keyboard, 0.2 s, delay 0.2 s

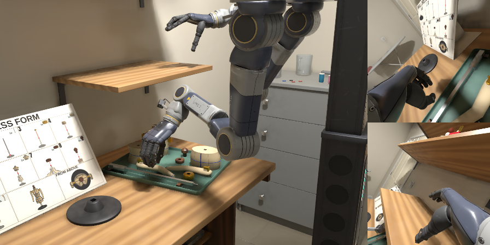R -10 95 1344, -61 74 -27, -74 -66 -12, 96, tips 15 -12 123, 21 106 124, 4 106 125, -13 107 122, -28 104 102. L -113 469 1085, -8 99 -5, 77 10 63, 22, tips 15 -29 123, 21 -65 125, 4 -68 125, -12 -68 122, -27 -70 109. Base. Camera 560, -1 30 95, 100 3 0

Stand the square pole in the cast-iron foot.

L> a20 f14 w16 i1 q7 l1 z3
